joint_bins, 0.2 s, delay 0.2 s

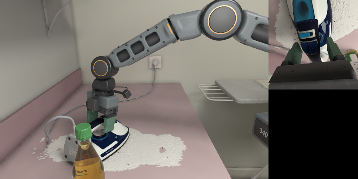R joints 14 61 57 8 55 -68, 676 -137 93, 16 8 -98, -75 65 -7, 66. Torso joints 531. Camera 586 457 405, -4 -95 -32, -100 5 -3

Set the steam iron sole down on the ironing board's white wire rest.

126 139 109 121 145 132 180 128
